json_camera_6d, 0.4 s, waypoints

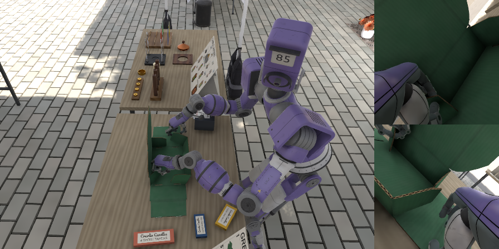R -60 58 1556, -9 75 65, -93 16 -32, 28, tips 16 17 107, 16 77 107, 6 43 75, -10 40 66. L -143 223 1339, -42 70 58, 85 53 -3, 0, tips 15 -40 106, 19 -53 109, 7 -46 60, -10 -43 56. Base. Camera 1108, 1 -74 -67
{"right": {"position": [-0.060, 0.058, 1.556], "rotation": [0.350, 0.637, -0.687, -0.932, 0.163, -0.323], "gripper": 0.028, "thumb": [0.016, 0.017, 0.107], "index": [0.016, 0.077, 0.107], "middle": [0.006, 0.043, 0.075], "ring": [-0.010, 0.040, 0.066]}, "left": {"position": [-0.143, 0.223, 1.339], "rotation": [0.331, -0.473, 0.816, 0.845, 0.534, -0.033], "gripper": 0.000, "thumb": [0.015, -0.040, 0.106], "index": [0.019, -0.053, 0.109], "middle": [0.007, -0.046, 0.060], "ring": [-0.010, -0.043, 0.056]}, "base": [0.000, 0.000, 0.000]}

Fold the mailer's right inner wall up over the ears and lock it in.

{"right": {"position": [-0.108, 0.024, 1.585], "rotation": [0.577, 0.557, -0.597, -0.812, 0.318, -0.489], "gripper": 0.028, "thumb": [0.016, 0.017, 0.107], "index": [0.016, 0.076, 0.107], "middle": [0.006, 0.043, 0.074], "ring": [-0.010, 0.040, 0.066]}, "left": {"position": [-0.145, 0.232, 1.345], "rotation": [0.330, -0.481, 0.812, 0.851, 0.523, -0.036], "gripper": 0.000, "thumb": [0.019, -0.055, 0.094], "index": [0.022, -0.038, 0.097], "middle": [0.007, -0.045, 0.063], "ring": [-0.010, -0.042, 0.057]}, "base": [0.000, 0.000, 0.000]}
